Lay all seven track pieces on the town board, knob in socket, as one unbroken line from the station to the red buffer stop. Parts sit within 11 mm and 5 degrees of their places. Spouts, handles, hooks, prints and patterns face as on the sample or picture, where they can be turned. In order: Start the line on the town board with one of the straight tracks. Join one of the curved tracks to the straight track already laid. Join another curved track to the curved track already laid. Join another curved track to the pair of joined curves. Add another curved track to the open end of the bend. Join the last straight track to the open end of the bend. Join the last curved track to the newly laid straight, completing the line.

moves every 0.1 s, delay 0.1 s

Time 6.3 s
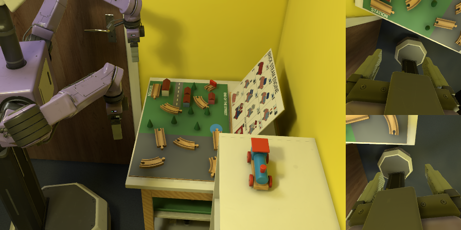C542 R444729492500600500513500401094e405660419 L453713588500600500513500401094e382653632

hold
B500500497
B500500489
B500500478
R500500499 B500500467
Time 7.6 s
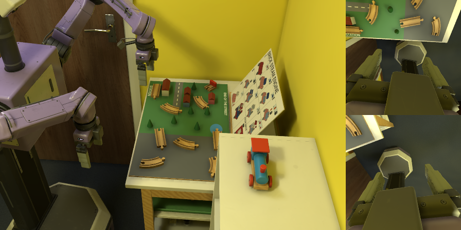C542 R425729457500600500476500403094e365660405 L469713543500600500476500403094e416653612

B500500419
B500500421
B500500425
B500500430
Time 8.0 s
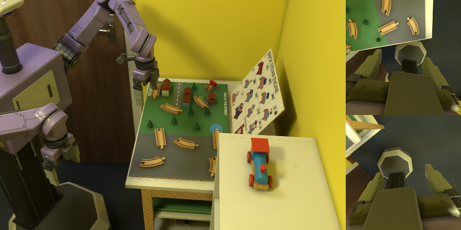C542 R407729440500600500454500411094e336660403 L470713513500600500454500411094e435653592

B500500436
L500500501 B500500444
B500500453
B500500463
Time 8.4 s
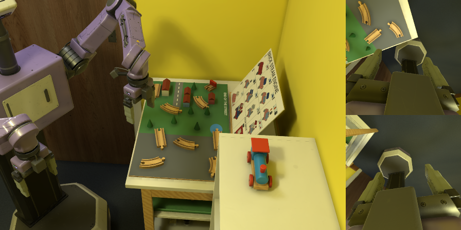C542 R391729429500600500439500421094e313660407 L465713490500600500438500421094e446653574

L501500502 B500500473
B500500484
R501500501 L501500502 B502500494
B510500500
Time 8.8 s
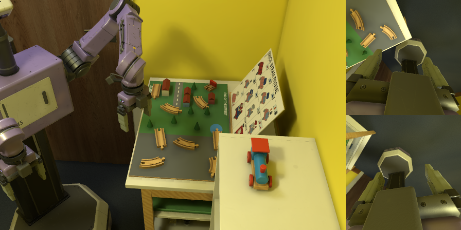C542 R384729426500600500433500426094e303660410 L463713482500600500433500426094e450653565

R502500500 L501500501 B524500501
B538500501
B550500500
B558500500
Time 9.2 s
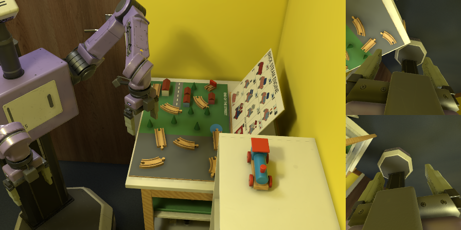C542 R392729419500600500433500426094e310660404 L471713475500600500433500426094e457653559

B561500500
B559500501
B554500501
B545500501
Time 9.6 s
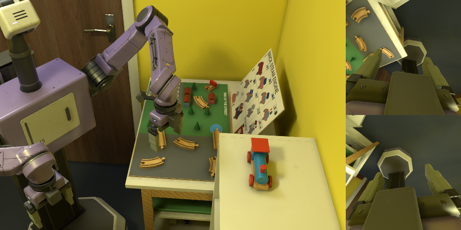C542 R412729402500600500433500425094e329660387 L491713458500600500433500426094e475653543

B533500500
B518500500
B506500503
B500500512
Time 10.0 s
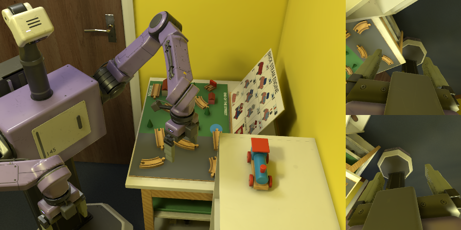C542 R422730393500600500433500425094e340660377 L500714449500600501433500426094e486653533

B499500525
R501500501 B499500539
L503501500 B500500551
R502500501 B500500561
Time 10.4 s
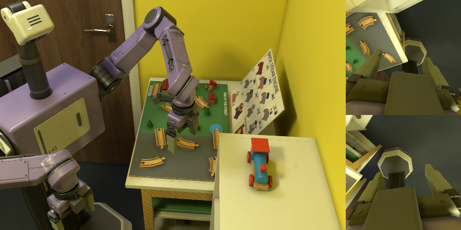C542 R429729398500600500440500420094e347660375 L502713460500600500440500420094e483653540

L500500502 B500500569
B500500574
L499500502 B500500577
R501500500 L500500501 B500500577
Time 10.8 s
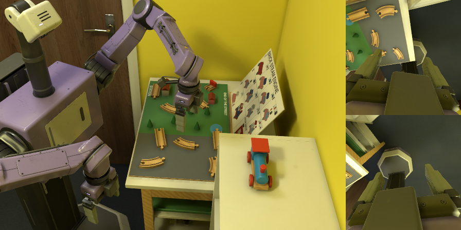C542 R447729410500600500458500409094e371660371 L506713486500600500457500410094e472653559

B500500575
B500500571
B500500564
B500500554
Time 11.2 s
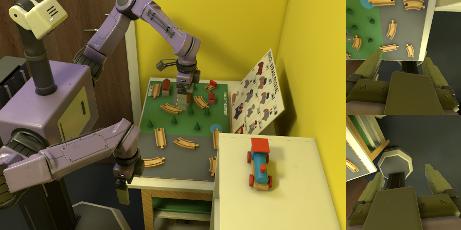C542 R463729427500600500478500402094e398660372 L504713514500600500478500402094e454653578

L500500499 B500500543
L500500498 B500500530
R499500499 B500500517
R499500498 L500500497
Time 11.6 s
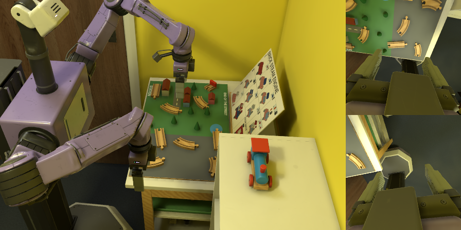C542 R470729437500600500490500401094e414660376 L501713528500600500489500401094e442653587

hold
hold
hold
hold
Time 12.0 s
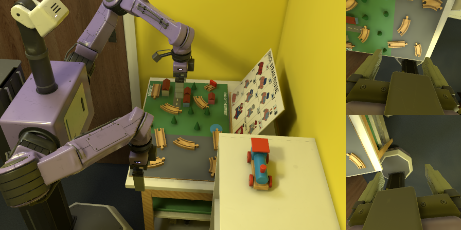C542 R470729437500600500490500401094e415660376 L501713528500600500490500401094e441653587

hold
L499502500500501500500
L498505501500502500500
L494515503500506500500
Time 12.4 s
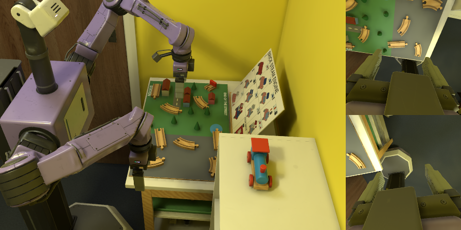C542 R470729437500600500490500401094e415660376 L501713528500600500489500401094e442653587

L490526506500511500500
L485539510500519500500
L481549512500527500466e504528528
L479556513500536500500e505535531
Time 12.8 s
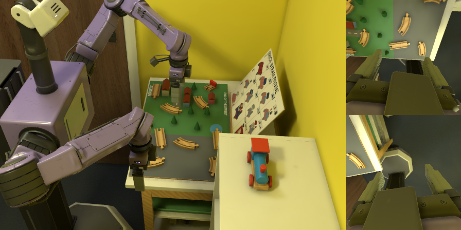C542 R470729437500600500490500401094e415660375 L497724531500600500472500404094e442658593

L478559513500543500500e505540531
L477561514500548500500e503542530
L476561514500551500500e502543527
L476562514500551500500e500542525
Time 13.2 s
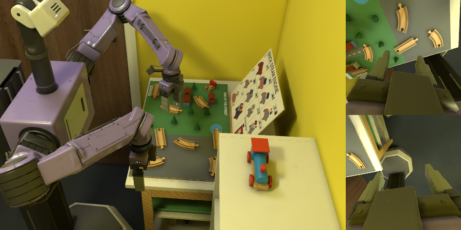C542 R470729437500600500490500401094e415660375 L491741534500600500435500424060e443667600

L476563514500548500500e499541522
L477563513500542500500e498538519
L478562512500535500500
L481554511500526500500
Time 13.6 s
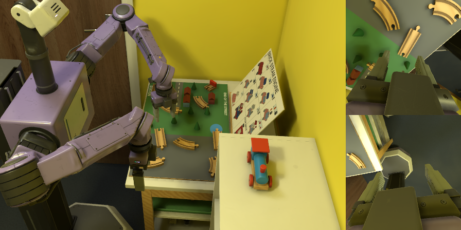C542 R470729437500600500490500401094e415660375 L484760539500600500406500465060e443680608

L485543509500518500500
L490528506500511500500
L495516503
hold
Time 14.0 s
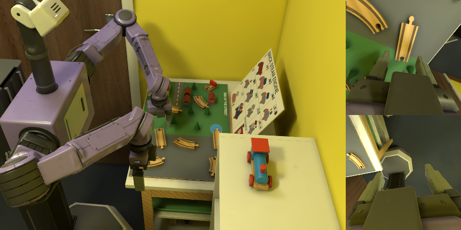C542 R470729437500600500490500401094e415660375 L479774541500600500401500485060e443688610

hold
hold
hold
L500505500
L500511500
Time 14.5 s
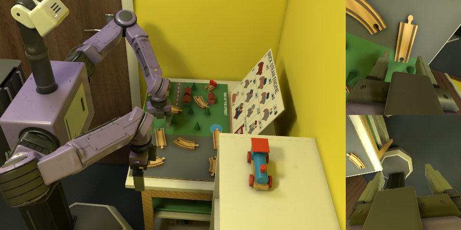C542 R470729437500600500490500401094e415660376 L479775542500600500401500486060e443688611

L500520500
L500526500
L500527500e509511496
L500525500
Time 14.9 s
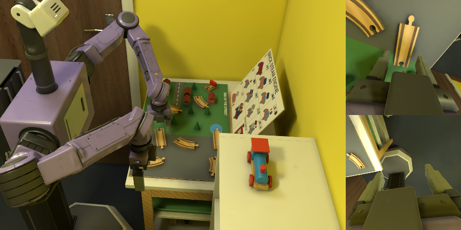C542 R470729437500600500490500401094e415660376 L479781541500600500401500486060e445689609

L499518500
L499512500
hold
L500503500
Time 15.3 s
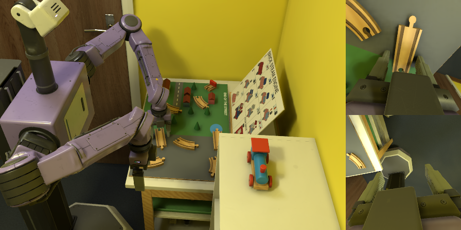C542 R470729437500600500490500401094e415660376 L479787542500600500401500486060e447692608

hold
L500500500500501500468
hold
hold
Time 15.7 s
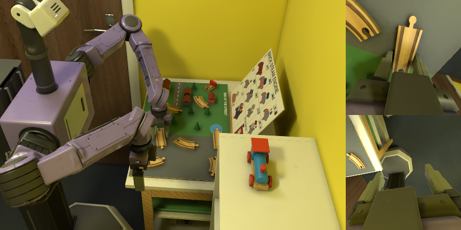C542 R470729437500600500490500401094e415660376 L479787542500600500401500486039e447692608

hold
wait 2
L500495500
L500489501
L500476503
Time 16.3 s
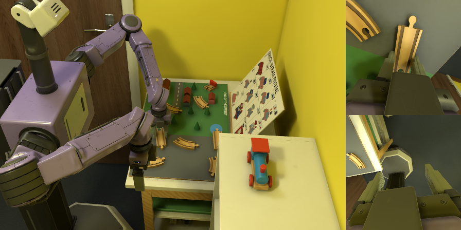C542 R470729437500600500490500401094e415660376 L479787542500600500401500486039e447692608

L499465508
L497458520500501500500
L494458534500502500500
L491469550500505500500
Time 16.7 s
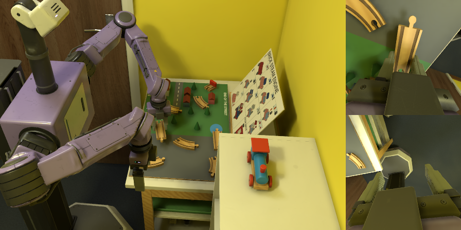C542 R470729437500600500490500401094e415660376 L478776545500600500401500487039e442690612

L490481562500507500500
L488492569500509501500
L488498572501509501500e421569511
L487500573501510501500e427561500
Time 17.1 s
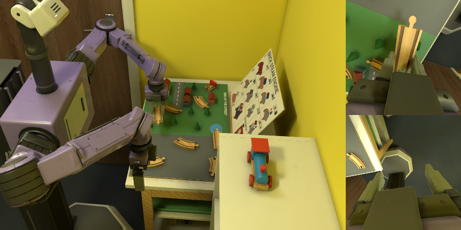C542 R470729437500600500490500401094e415660375 L476769564501600499400500494039e419704622

L487502574502510500500e435550492
L486505573502509500500e442540488
L487509570501507501500e454533486
L489518558501505501500
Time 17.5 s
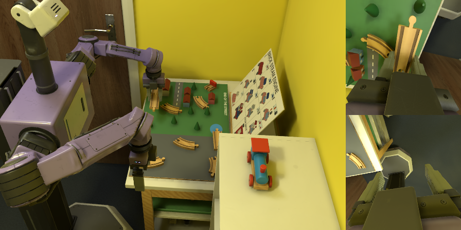C542 R470729437500600500490500401094e415660375 L472770586501600499400501504039e397722621

L492526544
L495531527
L497532514501501500500
L499525506
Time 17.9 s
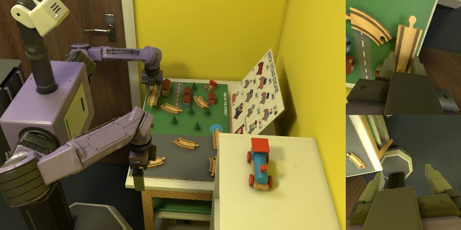C542 R470729437500600500490500401094e415660375 L470777599500600499400500508039e388729617

L499517502e497509495
hold
L500504500
hold
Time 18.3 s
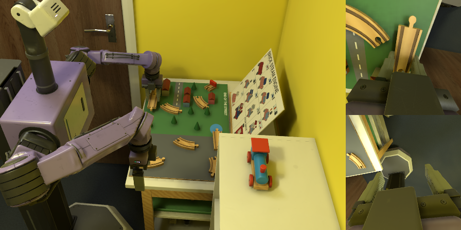C542 R470729437500600500490500401094e415660376 L469783600500600500400500508039e387732616

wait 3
L500501500
L500502500
L500504500
L500505500
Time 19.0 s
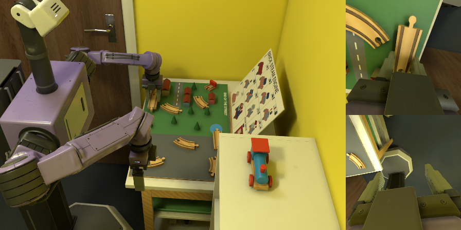C542 R470729437500600500490500401094e415660376 L469783600500600500400500508039e387733616

L500507500
L500507500
L500508500
L500507500
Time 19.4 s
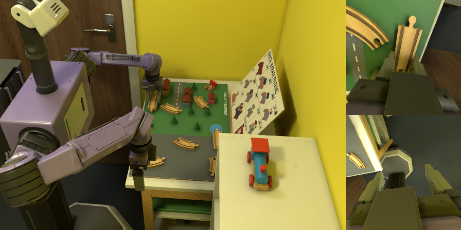C542 R470729437500600500490500401094e415660376 L469785600500600500400500508039e387733615

hold
L500503500
hold
hold
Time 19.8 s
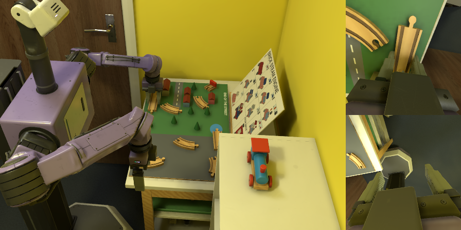C542 R470729437500600500490500401094e415660376 L469787600500600500400500508039e387733615

hold
L500500500500500500513
hold
hold
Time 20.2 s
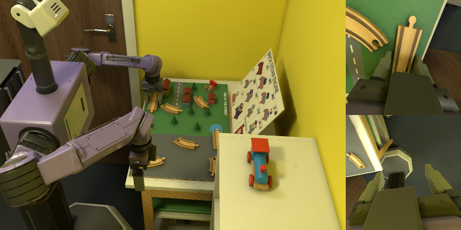C542 R470729437500600500490500401094e415660376 L469787600500600500400500508052e387733615

L500500500
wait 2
L500495500
L500489500500499500500
L502476498500494500500e504492505
L506464496500486500500e510485509
L517457488500471500500e524474515
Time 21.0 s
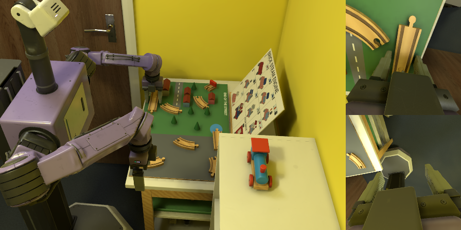C542 R470729437500600500490500401094e415660376 L470785600500600500400500506052e387732616

L528458481500457500508
L538469473500446501500
L544483469499441501500
L540497471499443500500
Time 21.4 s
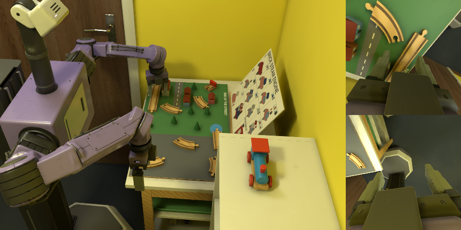C542 R470729437500600500490500401094e415660376 L477772596500600500405500469060e397722621

L532506477500449500500
L520510485500464499500
L510511493500479499500
L504510497499490499500
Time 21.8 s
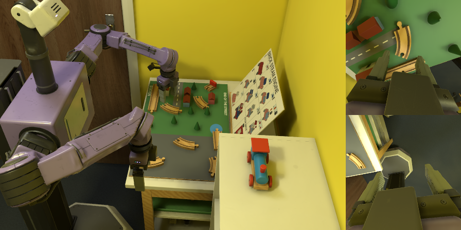C542 R470729437500600500490500401094e415660376 L488772588499600500436500423060e412709623

hold
L500504500
L500502500500500500500
hold
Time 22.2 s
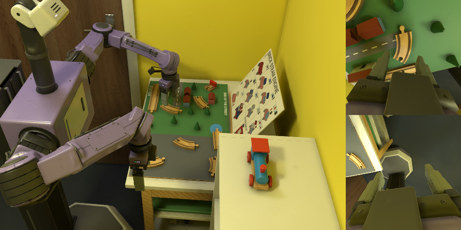C542 R470729437500600500490500401094e415660376 L489774587500600500443500418060e414708623

L500500500
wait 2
L500505500
L500511500
L500520500
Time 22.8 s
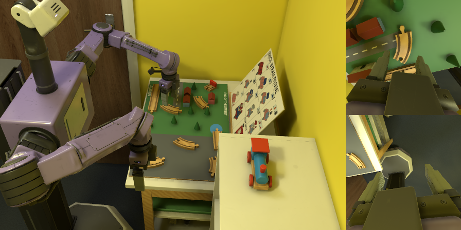C542 R470729437500600500490500401094e415660376 L489775587500600500443500418060e414708623

L500526500
L499528500
L500525500
L500518500
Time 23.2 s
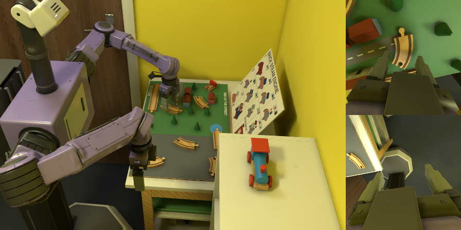C542 R470729437500600500490500401094e415660376 L489782587500600500443500418060e416707623

L500512500
hold
hold
hold
